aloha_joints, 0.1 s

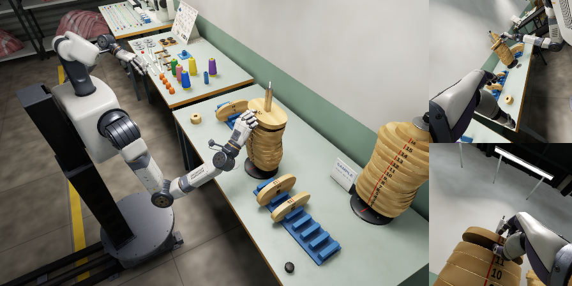R joints 5 12 38 114 115 -30 -84, 528 -445 342, 100 4 2, -2 1 100, 14, tips 16 27 124, 16 69 125, 6 44 72, -10 39 62, -21 39 56. L joints 7 68 26 130 121 -78 -25, 354 252 334, 12 -32 -94, -32 88 -34, 96, tips 15 12 123, 21 -106 124, 4 -106 125, -13 -107 122, -28 -104 102. Torso joints 592. Base. Camera -110 -998 998, 44 58 -69, 76 -65 -6
[0.129, 1.191, 0.450, 2.261, 2.112, -1.368, -0.442, 1.00, 0.015, 0.012, 0.123, 0.021, -0.106, 0.124, 0.004, -0.106, 0.125, -0.013, -0.107, 0.122, -0.028, -0.104, 0.102, 0.087, 0.214, 0.669, 1.987, 2.000, -0.523, -1.474, 0.14, 0.016, 0.027, 0.124, 0.016, 0.069, 0.125, 0.006, 0.044, 0.072, -0.010, 0.039, 0.062, -0.021, 0.039, 0.056, 0.592, 0.000, 0.000, 0.000]

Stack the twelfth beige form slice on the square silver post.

[0.132, 1.195, 0.445, 2.261, 2.112, -1.364, -0.442, 1.00, 0.015, 0.012, 0.123, 0.021, -0.106, 0.124, 0.004, -0.106, 0.125, -0.013, -0.107, 0.122, -0.028, -0.104, 0.102, 0.083, 0.208, 0.676, 1.989, 2.004, -0.530, -1.478, 0.21, 0.014, 0.021, 0.124, 0.016, 0.068, 0.125, 0.006, 0.044, 0.074, -0.010, 0.039, 0.064, -0.021, 0.038, 0.057, 0.592, 0.000, 0.000, 0.000]
